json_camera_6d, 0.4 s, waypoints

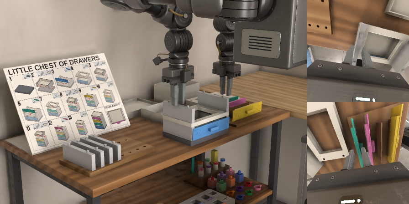R 298 -41 1911, 1 96 28, 70 19 -69, 21. L 84 -3 1591, 1 96 28, 73 -20 66, 24. Camera 1361, 0 -96 -28
{"right": {"position": [0.298, -0.041, 1.911], "rotation": [0.718, -0.197, 0.667, 0.696, 0.194, -0.692], "gripper": 0.021}, "left": {"position": [0.084, -0.003, 1.591], "rotation": [-0.684, -0.201, 0.702, 0.730, -0.195, 0.655], "gripper": 0.024}}

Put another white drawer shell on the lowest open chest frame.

{"right": {"position": [0.298, -0.041, 1.911], "rotation": [0.719, -0.197, 0.667, 0.695, 0.194, -0.692], "gripper": 0.021}, "left": {"position": [0.055, -0.048, 1.654], "rotation": [-0.685, -0.199, 0.701, 0.729, -0.195, 0.657], "gripper": 0.021}}
